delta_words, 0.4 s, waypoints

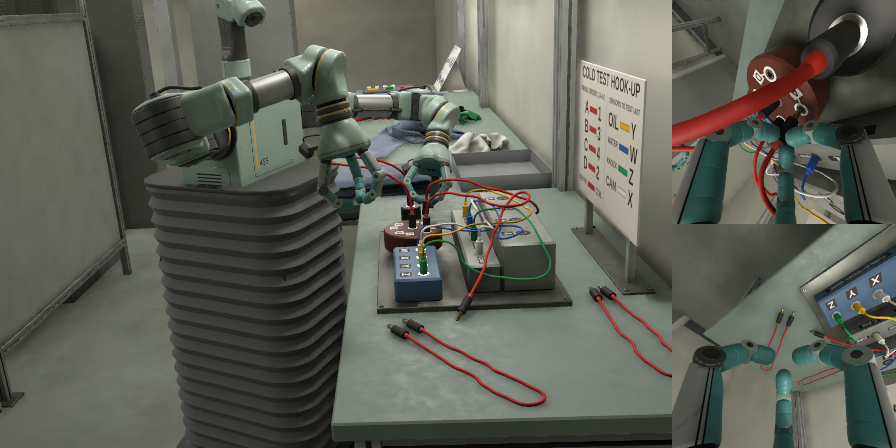R 16 334 1185, 20 97 -16, 92 -13 36, 22, tips 0 -19 133, 16 9 132, -16 9 133. L 172 449 1554, -26 74 -62, 28 67 69, 11, tips 0 11 129, 13 -6 133, -14 -5 133. Base. Camera 561, -2 29 96, 100 8 0

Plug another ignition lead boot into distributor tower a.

R right 0t500501500i499500500m500500500 L down 9 near 3 tipaway 0 close 10t500496497i487507490m513505490 B500500500
